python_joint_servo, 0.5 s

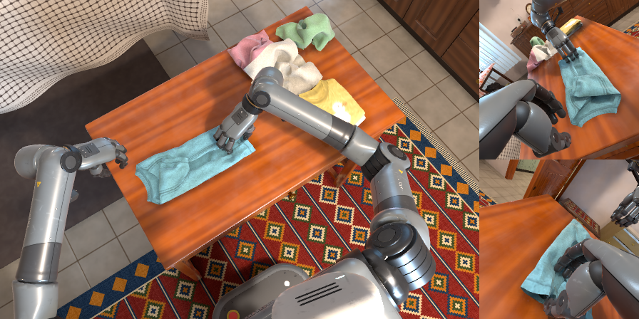R joints 35 43 -28 95 90 -84 -59, 551 -141 778, -1 6 -100, -12 99 6, 46, tips 17 16 124, 26 78 125, 6 78 125, -15 78 121. L joints 55 61 -43 90 104 -72 -45, 614 193 876, 1 0 -100, -19 98 -1, 24, tips 17 -27 123, 25 -67 124, 6 -67 125, -14 -67 121. Torso joints 542. Base. Camera 143 74 1834, 32 -17 -93, -50 -87 -1
right.servo_j([0.617, 0.751, -0.495, 1.650, 1.572, -1.458, -1.036])
right.gripper.move(0.046)
right.move_thumb(0.017, 0.016, 0.124)
right.move_index(0.026, 0.078, 0.125)
right.move_middle(0.006, 0.078, 0.125)
right.move_ring(-0.015, 0.078, 0.121)
left.servo_j([0.951, 1.058, -0.748, 1.579, 1.815, -1.260, -0.792])
left.gripper.move(0.024)
left.move_thumb(0.017, -0.027, 0.123)
left.move_index(0.025, -0.067, 0.124)
left.move_middle(0.006, -0.067, 0.125)
left.move_ring(-0.014, -0.067, 0.121)
torso.move(0.542)
base.move(0.000, 0.000, 0.000)

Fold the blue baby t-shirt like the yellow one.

right.servo_j([0.612, 0.746, -0.495, 1.641, 1.573, -1.452, -1.047])
right.gripper.move(0.021)
right.move_thumb(0.019, 0.037, 0.120)
right.move_index(0.025, 0.067, 0.123)
right.move_middle(0.006, 0.072, 0.124)
right.move_ring(-0.014, 0.072, 0.121)
left.servo_j([0.953, 1.056, -0.749, 1.575, 1.815, -1.261, -0.793])
left.gripper.move(0.023)
left.move_ring(-0.014, -0.066, 0.121)
